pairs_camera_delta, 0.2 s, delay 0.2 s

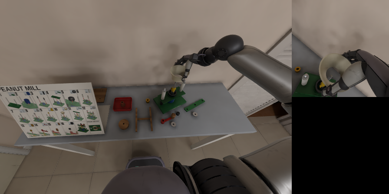R 164 -122 475, -32 59 74, -13 -80 58, 81, tips 12 -12 102, 18 92 102, 3 84 105, -10 84 102. Base. Head -4 54. Camera 574, 0 -59 -81

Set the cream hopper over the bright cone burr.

position x=+1 y=+47 z=+63 rotation rx=-1.2 ry=-1.5 rz=+1.1 grip=-8 thumb thumb_x=-1 thumb_y=+5 thumb_z=+1 index index_x=-1 index_y=-5 index_z=+2 middle middle_x=+0 middle_y=-7 middle_z=+0 ring ring_x=+0 ring_y=+0 ring_z=+0
